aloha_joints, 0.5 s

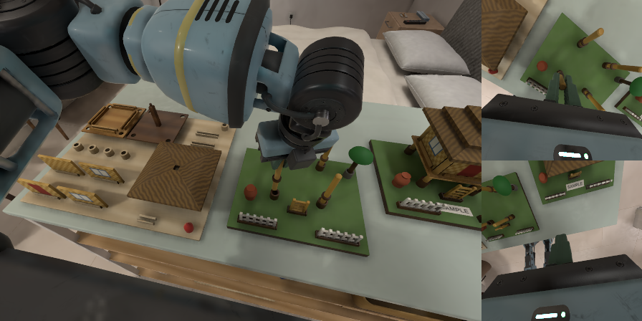R joints 13 130 27 111 128 -83 34, 421 -351 279, 0 -1 -100, -1 -100 1, 0. L joints 131 9 -95 103 -93 91 -64, 462 -10 143, 26 11 -96, 39 -92 0, 11. Torso joints 389. Base. Head 11 51. Camera 195 15 466, 61 13 -78, 20 -98 0
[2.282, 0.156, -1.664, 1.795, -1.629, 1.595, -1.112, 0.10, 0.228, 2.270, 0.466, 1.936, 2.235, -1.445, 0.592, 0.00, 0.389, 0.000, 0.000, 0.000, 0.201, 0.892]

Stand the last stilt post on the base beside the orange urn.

[2.273, 0.144, -1.669, 1.791, -1.639, 1.588, -1.104, 0.00, 0.228, 2.270, 0.466, 1.936, 2.235, -1.445, 0.592, 0.00, 0.389, 0.000, 0.000, 0.000, 0.200, 0.892]
